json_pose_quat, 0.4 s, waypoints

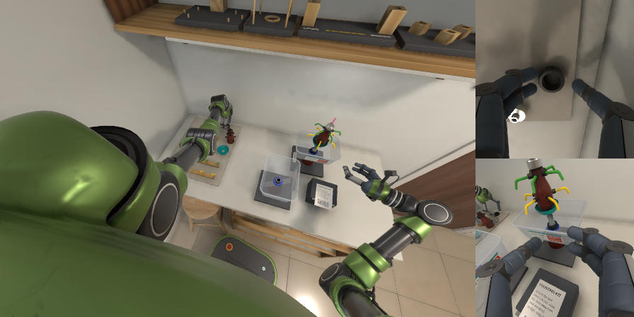R 602 -222 237, 72 61 -34, 61 -79 -12, 32, tips 0 -25 145, 12 24 147, -12 24 147. L 751 470 34, 0 0 -100, 100 9 0, 44, tips 0 31 146, 12 -30 147, -12 -31 147. Base. Camera 97 34 800, 48 26 -84, 48 -88 0
{"right": {"position": [0.602, -0.222, 0.237], "rotation": [0.230, -0.785, -0.232, -0.526], "gripper": 0.032, "thumb": [0.000, -0.025, 0.145], "index": [0.012, 0.024, 0.147], "middle": [-0.012, 0.024, 0.147]}, "left": {"position": [0.751, 0.470, 0.034], "rotation": [0.000, -0.674, -0.739, -0.001], "gripper": 0.044, "thumb": [0.000, 0.031, 0.146], "index": [0.012, -0.030, 0.147], "middle": [-0.012, -0.031, 0.147]}, "base": [0.000, 0.000, 0.000]}

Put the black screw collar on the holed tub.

{"right": {"rotation": [0.230, -0.785, -0.233, -0.526], "gripper": 0.033}, "left": {"position": [0.751, 0.470, 0.027], "rotation": [0.000, -0.673, -0.739, -0.001], "gripper": 0.042, "thumb": [0.000, 0.029, 0.146], "index": [0.012, -0.028, 0.147], "middle": [-0.012, -0.028, 0.147]}}
